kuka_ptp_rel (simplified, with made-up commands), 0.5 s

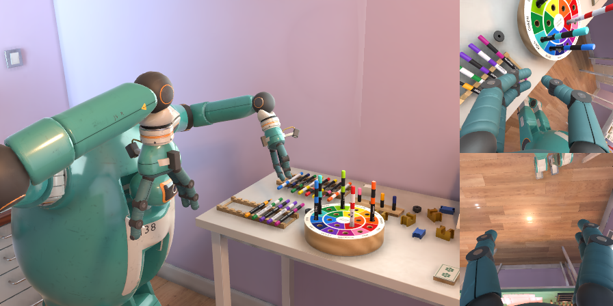R joints 108 78 -60 129 122 -99 0, 303 -189 334, 0 0 -100, 18 98 0, 126, tips 0 -75 146, 12 74 147, -12 74 147. L joints -32 64 49 119 98 -77 129, 286 486 161, 43 -31 -85, 49 -71 51, 16, tips 0 17 145, 12 -16 146, -12 -16 147. Torso joints 476. Base. Camera 829 -924 764, -44 84 -33, 89 45 -5

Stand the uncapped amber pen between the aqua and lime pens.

R: PTP_REL {A1 -0.69, A2 -0.23, A3 -0.44, A4 -0.14, A5 -0.43, A6 0.31, A7 -0.30}
L: PTP_REL {A1 -12.17, A2 -11.92, A3 -2.06, A4 1.48, A5 -7.11, A6 2.03, A7 19.46}
L: GRIP(16.1)
SET_torso({t1 2.2})
